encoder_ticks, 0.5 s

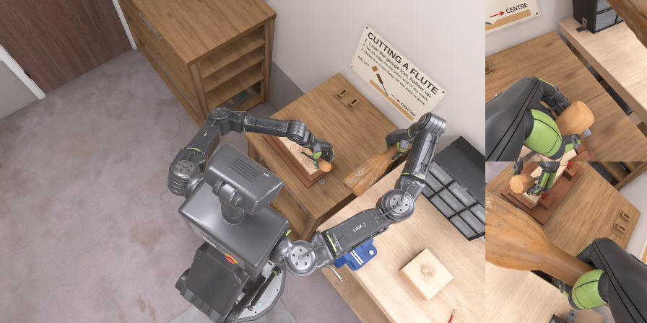R joints 98 31 -90 41 105 -94 -60, 593 -309 1095, -18 -37 -91, 25 88 -40, 0, tips 14 46 120, 21 47 124, 4 42 121, -12 47 122, -27 47 108. L joints 67 18 -75 94 61 -60 56, 472 -100 981, -29 -36 -89, -89 45 10, 32, tips 15 -21 125, 21 -69 125, 4 -67 125, -13 -63 122, -27 -65 109. Torso joints 479. Base. Camera -173 -203 2278, 33 26 -91, 59 -81 -2
3165,2399,1022,2513,3242,974,1360,0,14,46,120,21,47,124,4,42,121,-12,47,122,-27,47,108,2810,2255,1200,3123,2741,1367,2687,32,15,-21,125,21,-69,125,4,-67,125,-13,-63,122,-27,-65,109,479,0,0,2048

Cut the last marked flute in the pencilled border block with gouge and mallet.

3166,2390,1022,2491,3248,958,1353,0,25,80,100,16,11,98,5,36,117,-12,47,122,-27,47,108,2811,2252,1199,3125,2738,1365,2692,17,19,-59,110,20,-49,119,5,-57,121,-13,-58,120,-27,-65,109,479,0,0,2048
